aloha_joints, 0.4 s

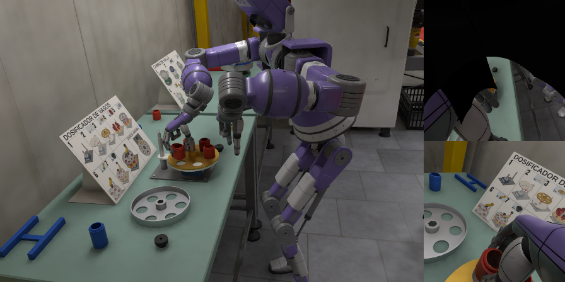R joints 110 6 -100 98 -135 78 -74, 494 133 131, 1 16 -99, 100 -3 0, 38, tips 14 20 125, 24 73 126, 7 73 125, -10 43 56. L joints 117 96 -82 98 128 -96 -82, 330 419 262, 0 0 -100, 0 100 0, 51, tips 15 -14 125, 24 -80 125, 6 -80 126, -10 -40 66. Torso joints 439. Base. Camera 476 1312 713, -8 -90 -43, -99 13 -8
[2.041, 1.669, -1.432, 1.708, 2.241, -1.682, -1.436, 0.53, 0.015, -0.014, 0.125, 0.024, -0.080, 0.125, 0.006, -0.080, 0.126, -0.010, -0.040, 0.066, 1.928, 0.103, -1.748, 1.713, -2.355, 1.355, -1.298, 0.40, 0.014, 0.020, 0.125, 0.024, 0.073, 0.126, 0.007, 0.073, 0.125, -0.010, 0.043, 0.056, 0.439, 0.000, 0.000, 0.000]

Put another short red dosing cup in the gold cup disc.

[2.041, 1.668, -1.432, 1.708, 2.242, -1.682, -1.436, 0.54, 0.015, -0.013, 0.125, 0.024, -0.080, 0.125, 0.006, -0.080, 0.126, -0.010, -0.040, 0.066, 1.887, 0.098, -1.783, 1.691, -2.404, 1.325, -1.277, 0.25, 0.015, 0.031, 0.123, 0.024, 0.068, 0.124, 0.006, 0.067, 0.123, -0.010, 0.043, 0.056, 0.439, 0.000, 0.000, 0.000]
